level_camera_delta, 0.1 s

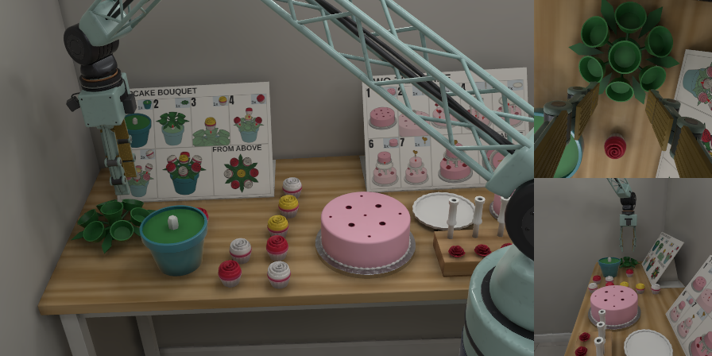R -393 773 1282, 2 100 -1, 4 1 100, 68. Base. Camera 930, -4 53 85, 100 7 0

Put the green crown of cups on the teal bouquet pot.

R463514496501500503500 B500500500
